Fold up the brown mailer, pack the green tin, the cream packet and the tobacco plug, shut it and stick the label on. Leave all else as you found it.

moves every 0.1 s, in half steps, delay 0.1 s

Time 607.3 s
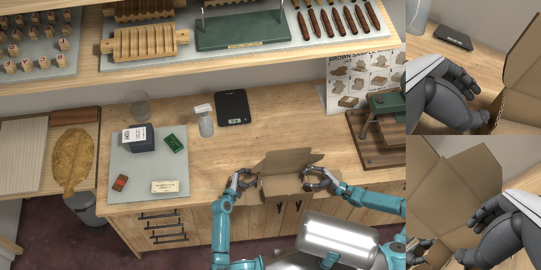C558 R584899442401510494493487599038t515521624i521573625m504574625e677861382 L529908448587538532534500406027t514472623i521430625m505430626e490898339

Rt499499500 L547502502t500504501
Rt499499501 L547504510t501506501e514502511
Rm496499500 L545502518t502506501e508500518
Re497498505 L540502523t502506501e505496524
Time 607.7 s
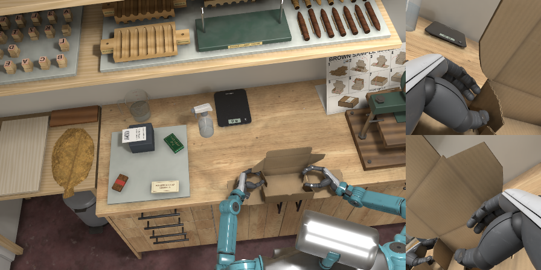C558 R584899442401510495494487599040t515519625i521573625m504575625e678861382 L536908450587538532534500406028t513473624i521430625m505430626e493899340

L540504525i500501501e504494528
Rm496495500 L534504522t503506502i500502501
Rt498501500 L527504518
Rm496494500 Lt503504501i500504500
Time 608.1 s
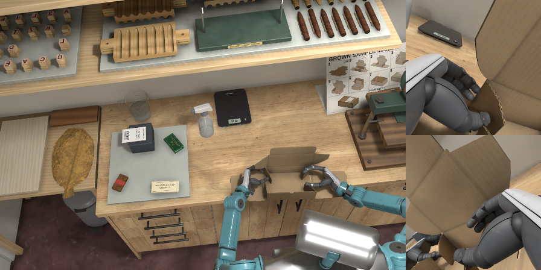C558 R584899442401510496494487599039t515520625i521573625m504576626e678860382 L540908454587538532534500406032t514477625i521428626m504431625e494898345

Rm496494499 L517502506t503503500i500504499m499499500
Rm496494499 Lt504502500i500505499
Rt500500499
Rm496494498 Lt504501500i501505499
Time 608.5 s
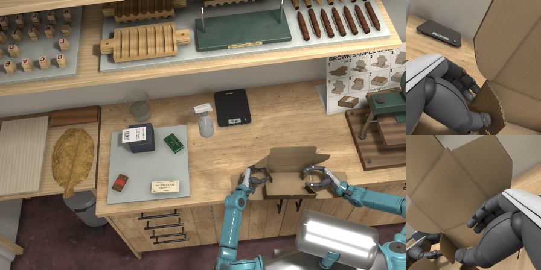C558 R584899442401511496494487599038t514521625i521573625m504574626e678860382 L541908454587538532534500406033t514479625i521429626m503431625e494898345

Rt500499499 Lt504500500
Rt500499500 Lt504499500i500505499m501500500
Lt504498500
Rm497496500 Lm501499501
